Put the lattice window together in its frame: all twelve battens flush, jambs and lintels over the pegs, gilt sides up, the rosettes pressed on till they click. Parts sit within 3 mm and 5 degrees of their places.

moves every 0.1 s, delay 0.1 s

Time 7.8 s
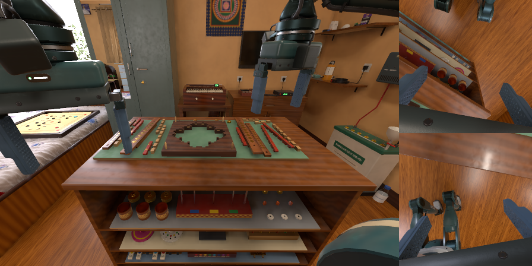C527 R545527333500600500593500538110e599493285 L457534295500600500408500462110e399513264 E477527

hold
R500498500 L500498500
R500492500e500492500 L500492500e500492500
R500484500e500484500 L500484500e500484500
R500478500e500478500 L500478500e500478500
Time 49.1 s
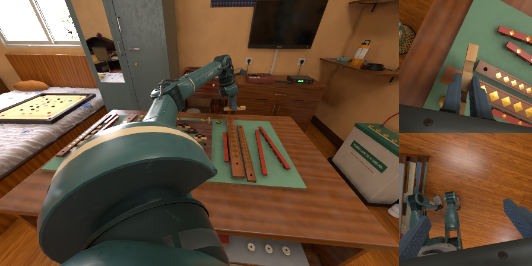C534 R606524184500600500540501408110e560490129 L544580418536593504513499401013e477544360 E566535

B443532504
B445530503
B451527503
B458523502
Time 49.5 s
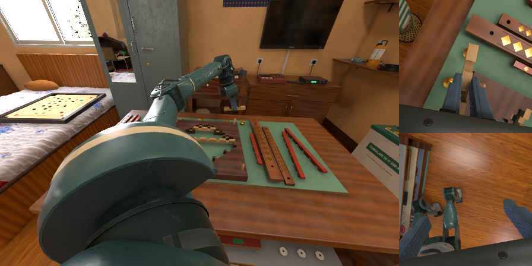C535 R606523184500600500540500408110e560490129 L544580418537593504513499401013e477544360 E566535

B466519502
B475514502
B484509501
hold
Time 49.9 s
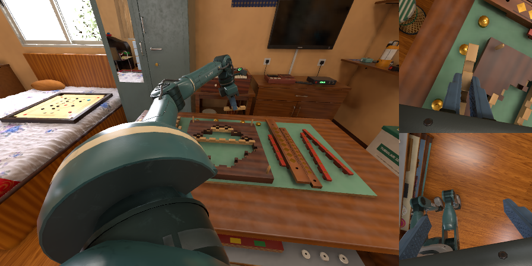C534 R606523184500600500540500408110e560490129 L544580418537593504513499401013e478544360 E566535

hold
hold
hold
hold
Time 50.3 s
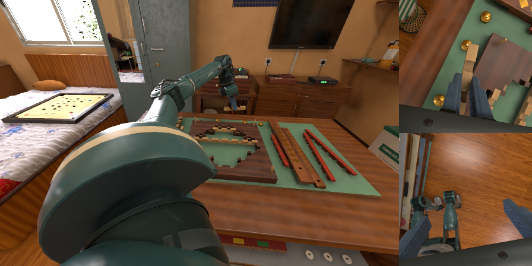C534 R606524184500600500540501408110e560490129 L544580418536593504513499401013e477544360 E566535

hold
hold
L496500487499501500500
L493500472498503500500
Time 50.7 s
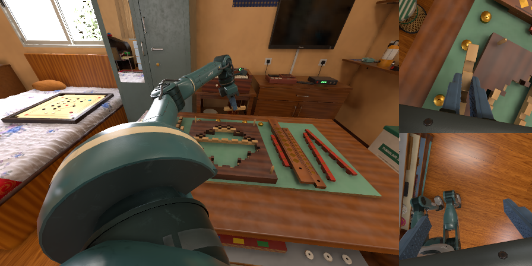C534 R606524184500600500540501408110e560490129 L544580418536593504513499401013e477544360 E566535

L488499457497504500500
L486499447496505500500
L484500442495506500500
L484500441494506501500
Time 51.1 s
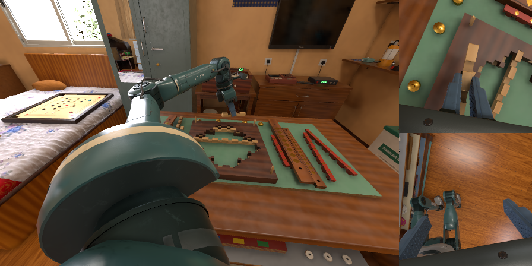C534 R606524184500600500540501408110e560490129 L539579399536593499507496400013e462543357 E566535

L484499441494506501500
L484499441495506501500
L484499441495505501500
L484499441495505500500e474492484
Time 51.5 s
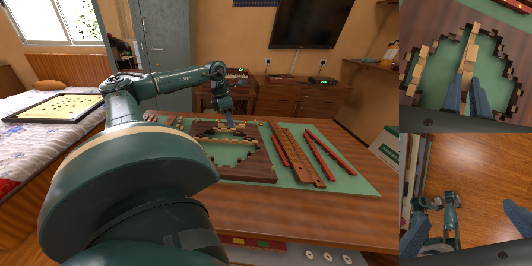C534 R606524184500600500540500408110e560490129 L532579375534594490499490400013e446538351 E566535

L485502442495506500500
L486506446495506501500
L488518459496504501500
L492528473497503500500
